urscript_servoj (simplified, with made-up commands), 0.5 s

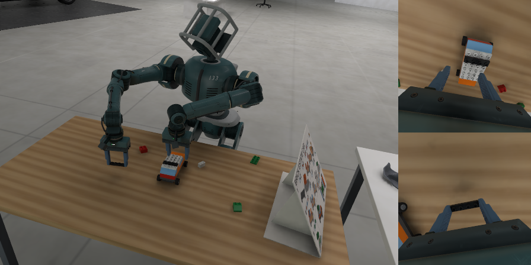R joints 95 19 -106 56 103 -80 15, 600 -151 55, -1 1 -100, 34 -94 -2, 63. L joints 111 17 -118 75 -54 82 59, 498 82 121, -19 -4 -98, 19 -98 0, 66. Torso joints 232. Base. Camera 1407 548 828, -80 -33 -50, -42 90 7
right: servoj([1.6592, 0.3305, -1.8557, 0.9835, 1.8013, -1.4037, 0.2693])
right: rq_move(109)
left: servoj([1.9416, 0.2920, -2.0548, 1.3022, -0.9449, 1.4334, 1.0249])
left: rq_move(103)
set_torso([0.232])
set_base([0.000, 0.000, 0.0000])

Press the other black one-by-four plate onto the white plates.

right: servoj([1.8003, 0.2110, -1.8349, 1.2611, 1.8601, -1.4355, 0.7300])
right: rq_move(131)
left: servoj([2.1145, 0.6894, -2.1388, 1.8441, -0.9744, 1.4237, 1.0479])
left: rq_move(145)
set_torso([0.231])
